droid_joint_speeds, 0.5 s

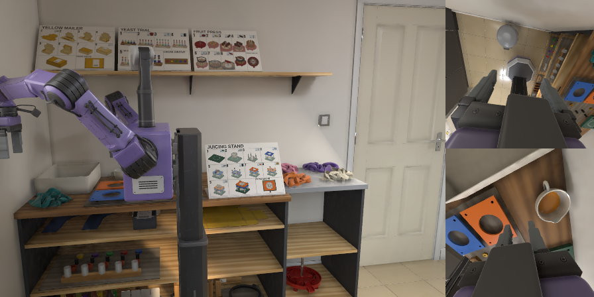R joints 140 36 -64 70 46 -77 -45, 289 -742 1028, -1 1 -100, -22 -98 -1, 36. L joints 145 19 51 84 -5 -104 77, 499 97 1207, 0 0 -100, 0 -100 0, 94. Torso joints 780. Base. Camera -18 1323 1417, -17 -97 -17, -99 17 0

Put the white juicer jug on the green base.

[-0.33, 0.46, 0.23, -0.57, 0.00, -0.06, 0.23, 0.61, 0.00, 0.00, 0.00, 0.00, 0.00, 0.00, 0.00, 0.00, 0.000, 0.000, 0.000, 0.000]
